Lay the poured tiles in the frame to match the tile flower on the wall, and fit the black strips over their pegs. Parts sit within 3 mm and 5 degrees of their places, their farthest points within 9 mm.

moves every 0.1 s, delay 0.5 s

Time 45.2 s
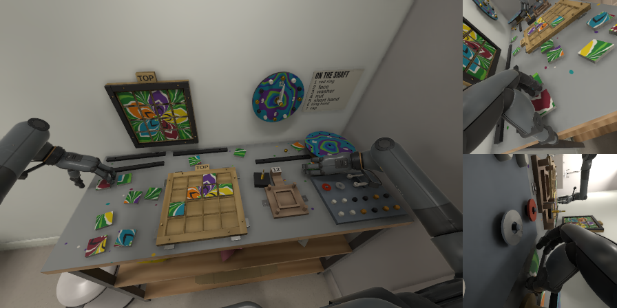C544 R586632365476571566404491475059t517509624i527585625m506584625r487540567e613594255 L374632346500600500404500473085t517504624i528403625m506402625r487460567e388572266

Rt501503500i500498500m500497500 Lt500498500i500502500m500503500
R500502500t500509500i499492500m500491500 Lt500496500i500504500m500505500
R499501500t500501500i500499500m500499500
Rt501505500i500497500m500498499r500500499 Lt500496500i500504500m500505501
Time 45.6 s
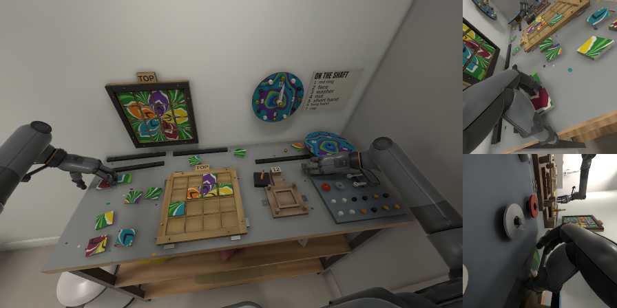C544 R586633366476571566404491475059t516509624i527585625m506584625r487540567e612594257 L374633347500600501404500473085t517504624i528403625m506403625r487460567e388573266

Rt501509499i500495499m500497499r500500497 Lt500496500i500504500m500506501
Rt501512499i500494500m500494499
Ri500494500r500500497 Lt499497500i500504500m500505500
Rt500507499i499492499m500495499r500500497 Lt499497500i500504500m500505500
Rt500507499i499492499r500500497 Lt500497500m500505500
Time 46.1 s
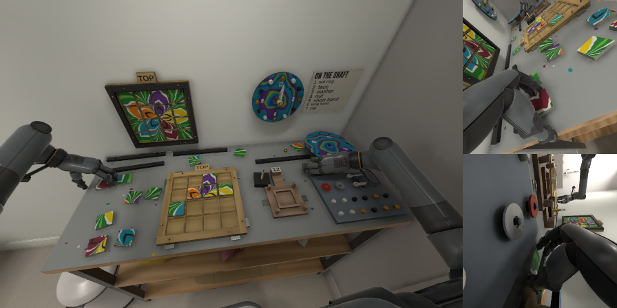C544 R586632366476571566404491475051t516513624i527583625m506580625r487540567e612594256 L374633347500600501404501473078t517500624i528406625m506404624r487460567e388573266

R498501500i499491499m500497500r500500497 Lt500497500i500504500m500505500
R496501499t501508499m500498500r500500497 Lt500497500i500504500m500505500
R491501498 Lt500497500i500504500m500505500
R487500497t502509499m500499500r500501497 Lt500497500i500504500m500505500
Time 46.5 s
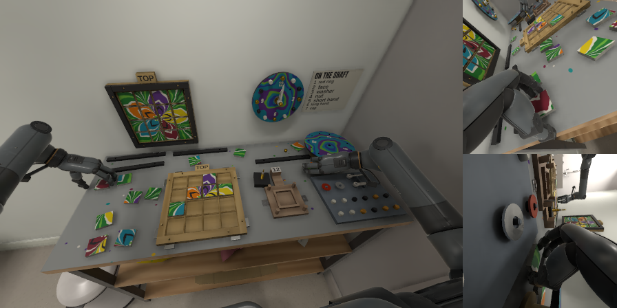C544 R586632366476571566404491475041t517520623i527581625m506575624r487540564e612594256 L374633347500600501404501473072t517497624i528410625m506407625r487460567e388573266

R483500497 Lt500497500i500504500m500505500
R481500497 Lt500497500i500504500m500505500
R482500497r500501499 Lt500497500i500505500m500505500
R482500496 Lt500497500m500505500
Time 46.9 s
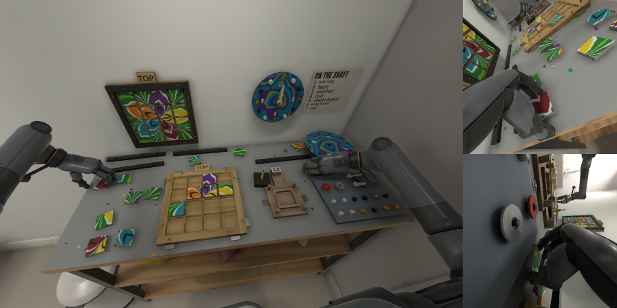C544 R585633366476571566403491476039t516520623i527579624m506571623r487540559e612594256 L374633347500600501404501473064t517493624i527414625m506411624r487460567e388573266

R483500496 L499500500t500496500i500504500m500505500
R485500497 L499498500i500505500m500505500
R490500498e502498499 L500494500t500496500i500505500m500505500
R494500499 L504489499500499500500t500496500i499505500m500505500
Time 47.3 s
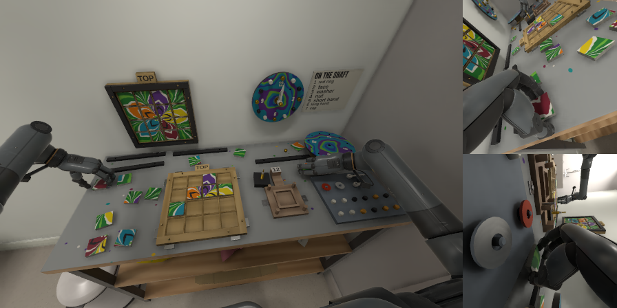C544 R578633365476571566403491475039t517520623i527579624m506571623r487541557e612595254 L374633347500600501404500473057t517490624i527417625m506416624r487460567e388573266

Rt502508499r500501500 L515485495500494500500t500496500i499506500m500505500
R499500499 L527483491500489500500t500496500i499506500m500505500e477501461
Ri499493500 L539486486500486500500t500496500i499506500m500505500
L548490483500483499500t500495500i499506500m500505500
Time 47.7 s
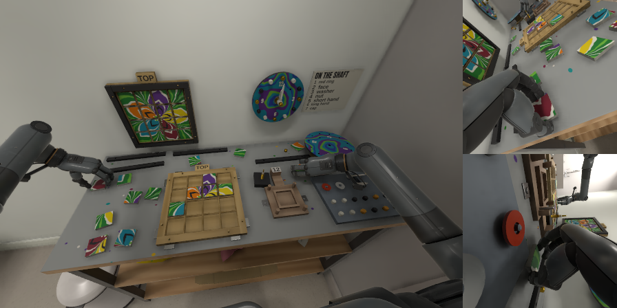C544 R571633363477571566403491475039t517520623i527579624m506571623r487542557e612595252 L374633346500600500404500473048t517487624i526422625m506422624r487460567e388573265

L553493482500481499500t500495500i499506500m500505500
L553494482500481499500t500495500i499506500m500505500
L552496483500481499500t500495500i499506500m500505500
Rt501509499i499491499m500499500 L553498483500481499500t500494500i499506500m500505500
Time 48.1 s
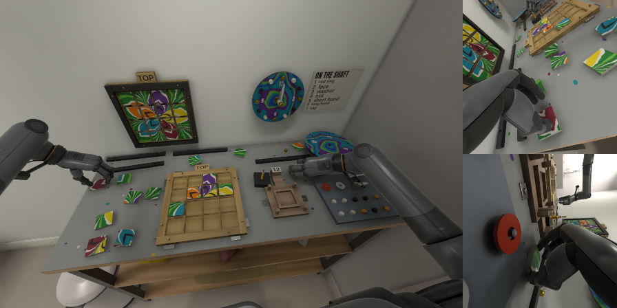C544 R570632363476571566403491475039t517520623i527579624m506571623r486543557e612595252 L380627345499600500406499465039t517483624i526428625m506427624r487460567e382573255

L554498483500481500500t500494500i499507500m500505500
Rt501507499i499492499m500500501 L554498482500481500500t500494500i499507500m500505500
Rt500504499i499494499m500502500 L553499483500481499500t500494499i499507499m500505500
Rt500503500m500503501r500499502 L553500483500480499500t500494500i499506499m500505500
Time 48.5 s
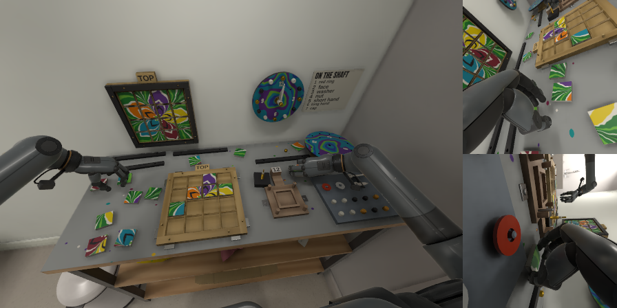C544 R570632363476571566404491475039t517520623i527580625m506571623r486543557e612595252 L401623337499600500419499441027t517477624i525435625m506433624r487460567e375572237

Rm500502500r500499503 L552500483500480500500t500495500m500505500
Rt501505499 L552499484501481500500t500496500m500505500
Rt502507499m500499500r500499502 L552500484501481500500t500495500m500505500
Rt502506499 L551500484501480500500t500494500m500504500
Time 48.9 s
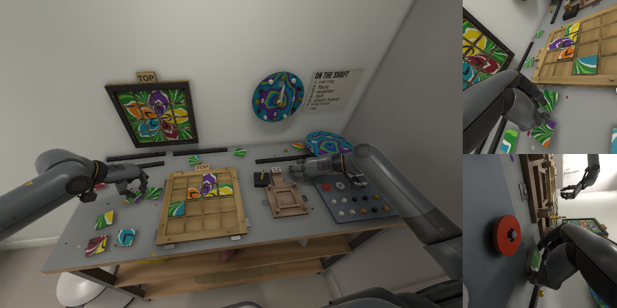C544 R570632363476571566404491475038t517520624i527580625m506570624r486543557e612595252 L424622330499600500439499420013t517471624i524443625m506439625r487460567e373570230

Rt501507499 L551501484501480500500
Rt501508499i499494500r500500499 L551501484500481500500t500497499i500501500m500502499
Rt501509499i499493500m500499500r500501498 L547502485500483500500t500493498i500504499m500503499r500500498
Rt501510498m500498499 L541503487500485501500t501490496i500506498m500504498r500500497e540521531
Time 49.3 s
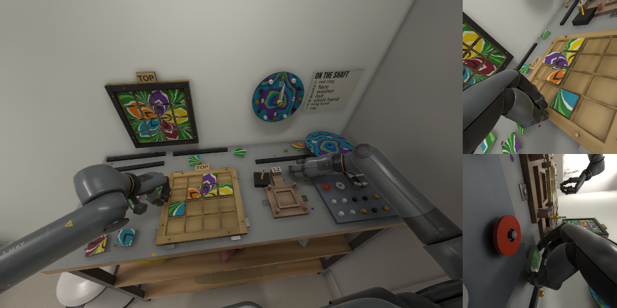C544 R570633363477571566403491475041t517518624i526579625m506573624r487542559e612595252 L448622322499600500465500406001t517465624i524448624m506445625r487460567e378582233

Rt501511498i499491499r500501498 L529504490500489501500t500496498i500503499m500501499
Rt501506499i499493499m500501500 L517503494500494500500t501497499r500500497
Rt501504499i499494499 L507502497500497500500r500500497
Rt501505499i499493499r500500501 Lm500501500
